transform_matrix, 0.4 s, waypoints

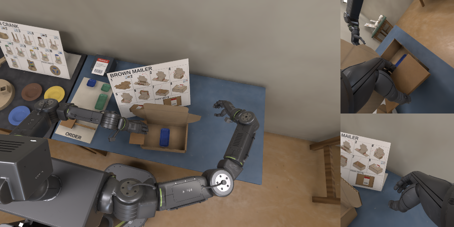R 548 -462 190, -7 50 -86, 97 25 7, 28, tips 13 19 104, 18 60 105, 4 60 105, -10 60 103, -23 62 92. L 363 -96 108, 13 3 -99, -16 99 1, 71, tips 14 0 105, 18 -84 106, 3 -83 105, -11 -82 102, -23 -80 90. Base. Camera 133 -323 1098, 35 8 -93, 25 -97 1
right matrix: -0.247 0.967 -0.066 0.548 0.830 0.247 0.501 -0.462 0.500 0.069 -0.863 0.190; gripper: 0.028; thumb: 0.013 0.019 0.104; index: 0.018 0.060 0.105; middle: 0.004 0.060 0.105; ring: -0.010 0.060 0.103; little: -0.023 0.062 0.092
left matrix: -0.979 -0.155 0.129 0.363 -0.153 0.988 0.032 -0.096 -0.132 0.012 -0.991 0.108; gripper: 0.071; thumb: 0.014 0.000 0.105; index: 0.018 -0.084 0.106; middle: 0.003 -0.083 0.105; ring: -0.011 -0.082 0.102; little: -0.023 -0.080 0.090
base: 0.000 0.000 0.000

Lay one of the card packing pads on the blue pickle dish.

right matrix: -0.248 0.967 -0.066 0.548 0.829 0.247 0.502 -0.462 0.502 0.070 -0.862 0.191; thumb: 0.013 0.020 0.105; middle: 0.003 0.060 0.105
left matrix: -0.979 -0.154 0.136 0.391 -0.152 0.988 0.026 -0.230 -0.138 0.005 -0.990 0.101; gripper: 0.056; thumb: 0.013 -0.012 0.106; index: 0.017 -0.077 0.107; middle: 0.004 -0.080 0.105; ring: -0.010 -0.078 0.103; little: -0.023 -0.081 0.089
